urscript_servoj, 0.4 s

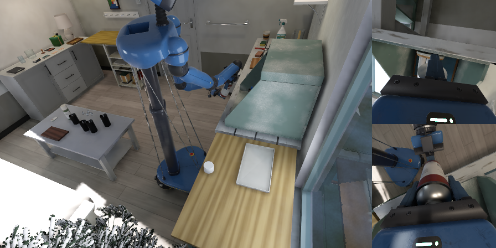R joints -39 42 55 20 -99 87, 487 210 1013, -24 24 -94, 71 70 0, 69. L joints 35 -6 77 73 -76 -104, 459 230 884, 64 -68 -35, 73 69 -2, 0. Torso joints 801. Base. Camera 65 -1308 1993, 0 75 -66, 99 -11 -12
servoj([-0.6796, 0.7352, 0.9601, 0.3479, -1.7193, 1.5213]) # right
rq_move(68) # right
servoj([0.6150, -0.1013, 1.3416, 1.2676, -1.3340, -1.8197]) # left
rq_move(255) # left
set_torso([0.801])
set_base([0.000, 0.000, 0.0000])

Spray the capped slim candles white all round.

servoj([-0.6148, 0.7319, 1.0443, 0.4836, -1.8130, 1.5220]) # right
rq_move(75) # right
servoj([0.5562, -0.1629, 1.7015, 1.1254, -1.3783, -1.5131]) # left
